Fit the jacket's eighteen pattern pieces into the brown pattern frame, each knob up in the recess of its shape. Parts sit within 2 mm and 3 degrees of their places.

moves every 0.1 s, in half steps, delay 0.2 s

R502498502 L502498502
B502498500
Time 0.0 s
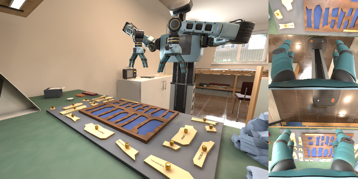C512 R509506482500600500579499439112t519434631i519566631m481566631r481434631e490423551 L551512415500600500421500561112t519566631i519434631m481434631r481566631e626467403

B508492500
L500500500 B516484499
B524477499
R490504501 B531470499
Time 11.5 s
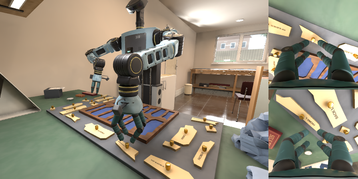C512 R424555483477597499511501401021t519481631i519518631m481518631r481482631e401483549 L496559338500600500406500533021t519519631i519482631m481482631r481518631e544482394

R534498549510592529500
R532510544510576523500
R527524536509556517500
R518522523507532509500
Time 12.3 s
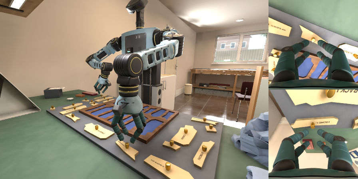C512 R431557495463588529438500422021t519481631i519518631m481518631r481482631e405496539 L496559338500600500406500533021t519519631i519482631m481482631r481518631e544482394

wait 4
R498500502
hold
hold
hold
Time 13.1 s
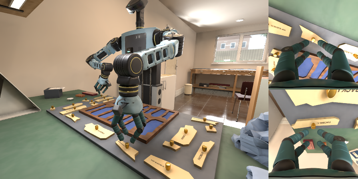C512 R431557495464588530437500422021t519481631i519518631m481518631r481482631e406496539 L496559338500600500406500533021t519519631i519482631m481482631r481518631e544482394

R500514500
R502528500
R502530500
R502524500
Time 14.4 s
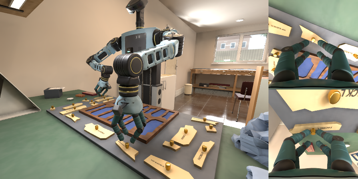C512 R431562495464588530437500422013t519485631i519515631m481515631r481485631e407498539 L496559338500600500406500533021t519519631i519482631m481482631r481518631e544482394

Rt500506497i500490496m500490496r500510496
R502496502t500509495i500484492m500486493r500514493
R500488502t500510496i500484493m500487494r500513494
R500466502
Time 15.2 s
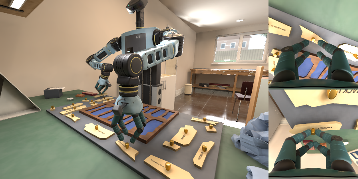C512 R431557495464588530437500422007t519488630i519512630m481506628r481494628e406497539 L496559338500600500406500533021t519519631i519482631m481482631r481518631e544482394

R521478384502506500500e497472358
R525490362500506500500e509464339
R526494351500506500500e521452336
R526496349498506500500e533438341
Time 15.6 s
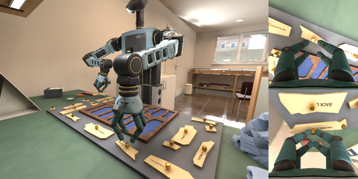C512 R434551482465588531435501424007t519488630i519512630m481506628r481494628e404493526 L496559338500600500406500533021t519519631i519482631m481482631r481518631e544482394

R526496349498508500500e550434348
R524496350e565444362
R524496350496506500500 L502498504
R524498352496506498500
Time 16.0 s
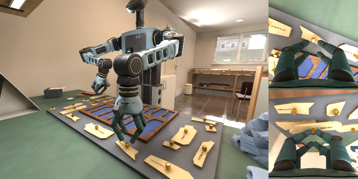C512 R438551457465588533432501426007t519488630i519512630m481506628r481494628e408485499 L496559338500600500406500533021t519519631i519482631m481482631r481518631e545482394

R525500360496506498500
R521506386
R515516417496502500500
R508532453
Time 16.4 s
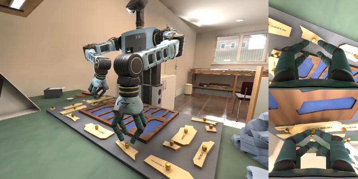C512 R441551433467588535429501429007t519488630i519512630m481506628r481494628e422481481 L496560338500600500406500533021t519519631i519482631m481482631r481518631e545482394

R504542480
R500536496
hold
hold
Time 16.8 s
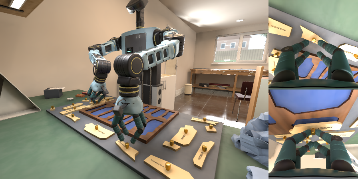C512 R443555425467588535429501430007t519488630i519512630m481506628r481494628e434483474 L496560338500600500406500533021t519519631i519482631m481482631r481518631e545482394

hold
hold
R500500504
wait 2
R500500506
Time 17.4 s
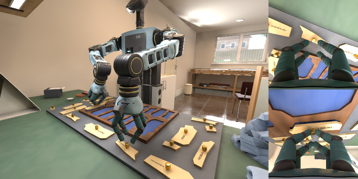C512 R443557424467588534429500429007t519488630i519512630m481506628r481494628e435484474 L496560338500600500406500533021t519519631i519482631m481482631r481518631e545482394

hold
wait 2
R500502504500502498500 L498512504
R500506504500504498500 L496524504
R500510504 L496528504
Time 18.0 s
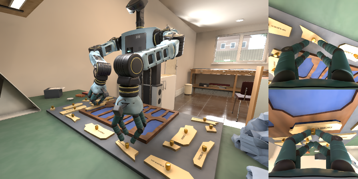C512 R443557425467588534429500429007t519488630i519512630m481506628r481494628e434484474 L496560338500600500406500533021t519519631i519482631m481482631r481518631e545482394

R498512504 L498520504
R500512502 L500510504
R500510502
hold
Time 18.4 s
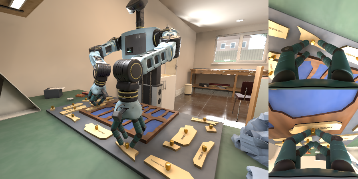C512 R443559425468588534428501431007t519488630i519512630m481506628r481494628e435485474 L495564338500600500406500533021t519519631i519482631m481482631r481518631e541484395

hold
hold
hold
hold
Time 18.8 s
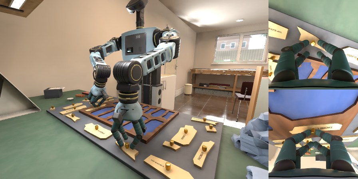C512 R443560425468588534428501431007t519488630i519512630m481506628r481494628e436486474 L495564338500600500406500533021t519519631i519482631m481482631r481518631e541484395

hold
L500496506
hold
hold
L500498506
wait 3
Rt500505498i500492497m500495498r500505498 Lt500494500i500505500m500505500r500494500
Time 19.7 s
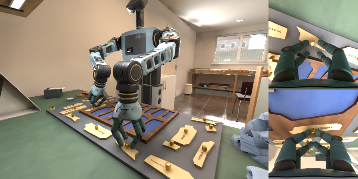C512 R443560425468588534428501431007t519488630i519512630m481506628r481494628e436486474 L495564338500600500406500533021t519519631i519482631m481482631r481518631e541484395

R500498504t499500500i500501500m500499500r500500499 L502496504
R500496504t500498500i500502500m500502500r500498500 Lt500494500i500505500m500505500
R498492504t500496500i500504500m500504500r500496500 Lt500495500i500505500m500505500r500495500
R498476504t500496500i500504500m500504500r500496500 Lt500497499i500504499m500504499r500496499
R498462504t500497500i500503500 Lt500493497i500510496m500509496r500490496
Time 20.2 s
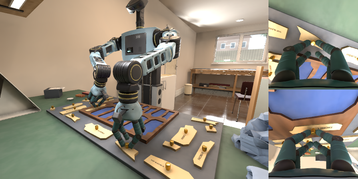C512 R443560425468588534428501431011t518487631i519514631m481507629r481492628e436486474 L495564338500600500406500533011t519513632i519486631m481486631r481513631e541484395

R495462510496488496500t500498500m500506501r500494501 L500494504t500490495i500516493m500513494r500486493
R486470521491474491500i500501500m500507502r500494502e436476529 L500486504t500491496i500514494m500510495r500489495
R473486538484450481500t500499500i500501500r500494502e402476558 L500464504t500490496i500516493m500509496r500491496
R462494553481428469500m500505502e381474588 L501444508500498500500t500490496i500517493m500510496r500490496
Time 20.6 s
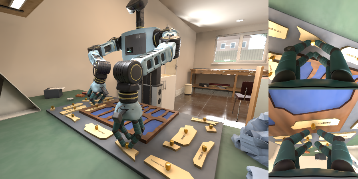C512 R443555425468589532430500428018t518483630i519517631m481512629r481487629e433484475 L495564338500600500406500533008t519511631i519487631m481493629r481506629e541484395

R455500562481414461500m500503501r500497501e378478610 L506436524500488500500
R455502564485408457500t500499501e391480621 L514440547500474500500
R457504562490406455500e411482619 L525458582500450500500
R460508557494410456500 L533476612500430500500
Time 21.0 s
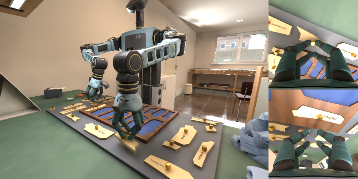C512 R437555432474596511462500407020t518482631i519518631m481518631r481483631e415480487 L496556339500600500405500530007t519511631i519487631m481494629r481505629e546481393

R467518545499426462500 L539490633502414500500t500491496i500515493m500508496r500492495
R476528532500446472500 L541496641502408502500
R485526519501468484500 L542500643504406502500t500491497i500514494r500492496
L543502641504406500500
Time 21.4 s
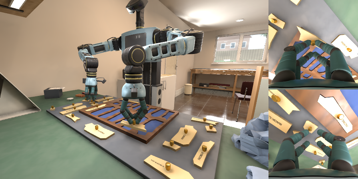C512 R431557440494600500509501400021t518481631i519518631m481518631r481482631e403478505 L500552356500600498400500493007t519511631i519487631m481494629r481505629e564479392

L543500639504406500500t500491496i500516493r500491496
L543500637504406500500i500515493
R500500502 L545500637502406500500i500514494m500507497r500492497
L545500635502406500500
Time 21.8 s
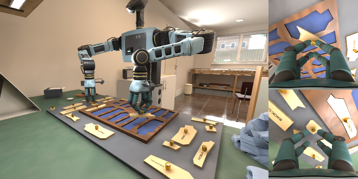C512 R430559442500600500519500402021t518481631i519518631m481518631r481482631e402479508 L507552378500600499417499444007t519511631i519488631m481494629r481506629e578478396

L547500631502408500500
L546500625504412500500i500515493m500508496r500491495
L538508601504428500500
L528516576504446500500
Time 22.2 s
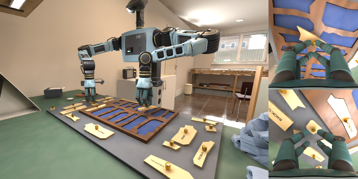C512 R430559442500600500519500402021t518481631i519518631m481518631r481482631e402479508 L514552399500600498455498411007t519511631i519487631m481494629r481505629e588477399

L518532545502468500500
L508542523e496512500
L503536510i500516493m500509496e490510497
hold
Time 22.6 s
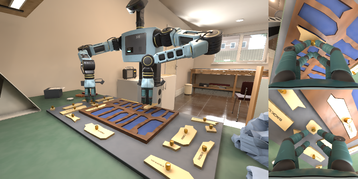C512 R430559442499600500519500402021t518481631i519518631m481518631r481482631e402479508 L519555411500600500483500401007t519511631i519488631m481494629r481505629e592478402

hold
hold
hold
hold
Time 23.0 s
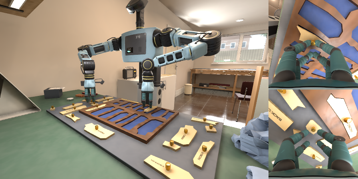C512 R430559442499600500519500402021t518481631i519518631m481518631r481482631e402479508 L519559411500600500484500401007t519511631i519488631m481494629r481505629e591479402

hold
L500500500
R500498500
L500500500
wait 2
R502514502 L502502502502502500500
R502526504 L502506502504504500500
R502530504 L502512502
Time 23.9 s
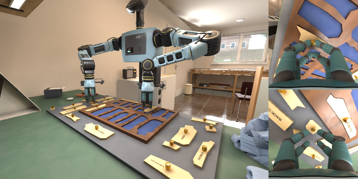C512 R430559441499600500519500402021t518481631i519518631m481518631r481482631e402479508 L519559411500600500484500401007t519511631i519488631m481494629r481505629e591479402

R502522504 L500514504
L500514504
R500504502 L500510502
L500508502
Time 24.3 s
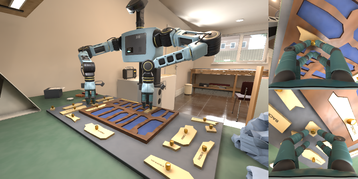C512 R430563441500600500519500402021t518481631i519518631m481518631r481482631e403481508 L519561411500600502482502402007t519511631i519488631m481494629r481505629e591479402

Lt500491497i500517492m500510495r500490495
L502506502500500502500
hold
hold
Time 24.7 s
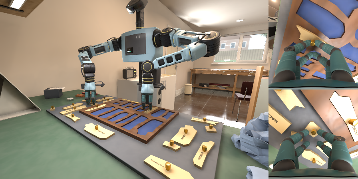C512 R430564442500600500519500402021t518481631i519518631m481518631r481482631e403481507 L519562411500600501482502402007t519510630i519487631m481494629r481505629e590480401

hold
hold
L502502502
L502496502
L502492502i500518491
